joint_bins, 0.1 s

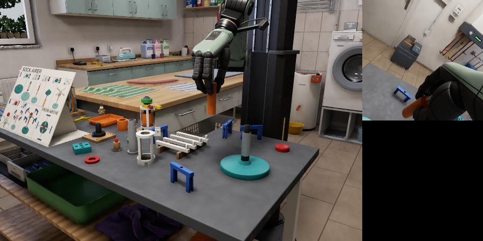R joints -52 8 120 -23 -96 28, 441 350 258, 2 -1 -100, 97 24 2, 16, tips 20 38 148, 31 73 150, 8 72 149, -14 52 67. Torso joints 787. Base. Camera 906 1022 402, -46 -84 -28, -88 48 0

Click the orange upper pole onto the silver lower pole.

118 125 132 126 126 130 3 128 128 128 128 128 128 128 128 128 128 128 128 128 128 128 128
